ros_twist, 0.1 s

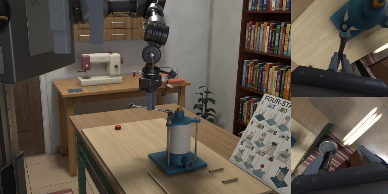R 426 -435 536, 0 0 -100, 0 -100 0, 110. L 374 324 211, 0 0 -100, -21 -98 0, 13. Base. Camera 621 -880 579, -21 94 -26, 98 22 0

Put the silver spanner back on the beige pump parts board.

right_twist: {linear: {x: 0.000, y: 0.000, z: 0.000}, angular: {x: 0.00, y: 0.00, z: 0.00}}
right_gripper: {position: 0.110}
left_twist: {linear: {x: -0.027, y: 0.036, z: 0.055}, angular: {x: 0.02, y: 0.00, z: 0.09}}
left_gripper: {position: 0.011}
cmd_vel: {linear: {x: 0.000, y: 0.000}, angular: {z: 0.00}}
